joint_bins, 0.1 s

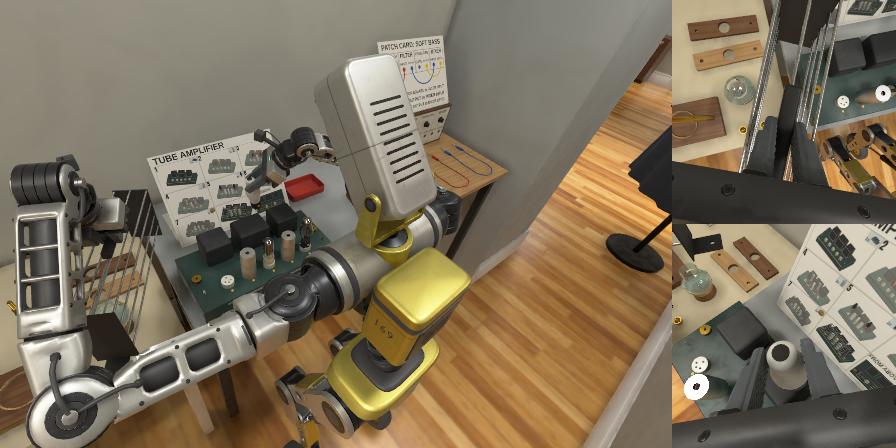R joints 75 22 -60 107 -121 79 17, 488 40 289, 48 50 -72, 82 -55 15, 34. L joints 94 87 -56 107 -75 101 -4, 377 402 376, 37 -20 -91, -47 -88 0, 16. Torso joints 386. Base. Camera -209 418 885, 50 -54 -68, -65 -75 12

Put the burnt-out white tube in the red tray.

128 138 126 123 131 127 107 47 128 128 128 128 128 128 128 1 128 128 128 128
